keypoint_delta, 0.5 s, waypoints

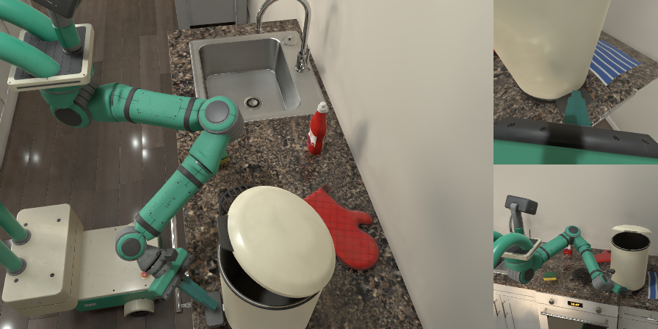R -87 1108 367, 71 60 -36, -44 0 -90, 0. Camera 2085, 0 80 60, 100 -1 0

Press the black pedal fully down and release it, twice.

R500510500502499504498499496
